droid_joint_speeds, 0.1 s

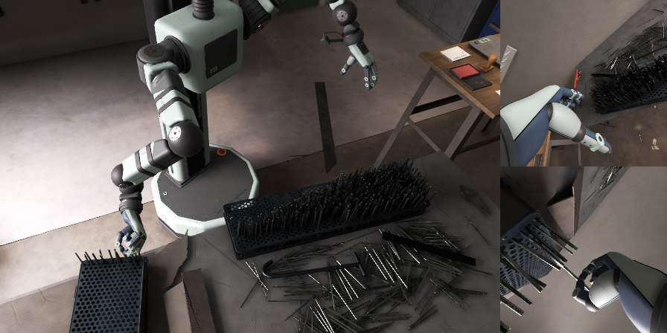R joints 88 20 -51 112 -60 95 -86, 345 -598 172, 22 -94 -24, 97 23 1, 0, tips 15 32 90, 16 44 92, 6 37 56, -8 35 50. L joints 152 41 48 113 60 -8 -23, 504 221 409, 0 0 -100, -100 0 0, 81, tips 13 10 103, 18 -89 104, 3 -89 105, -11 -90 102. Torso joints 623. Base. Camera 924 -764 1161, -42 49 -76, 73 68 4

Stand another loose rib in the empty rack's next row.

[-0.04, 0.01, 0.05, -0.01, 0.02, 0.04, -0.01, 1.00, 0.000, 0.000, 0.000, 0.000, 0.000, 0.000, 0.000, 0.000, 0.000, 0.000, 0.000, 0.000, 0.00, 0.00, 0.00, 0.00, 0.00, 0.00, 0.00, 0.00, 0.000, 0.000, 0.000, 0.000, 0.000, 0.000, 0.000, 0.000, 0.000, 0.000, 0.000, 0.000, 0.000, 0.000, 0.000, 0.00]
